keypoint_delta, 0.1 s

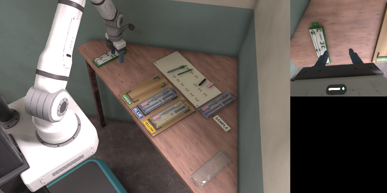R -140 1080 1074, 0 100 -1, 59 0 -81, 68. Base. Camera 1151, 0 80 61, 100 0 0

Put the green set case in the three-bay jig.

R470509538499499499499499500 B500500500
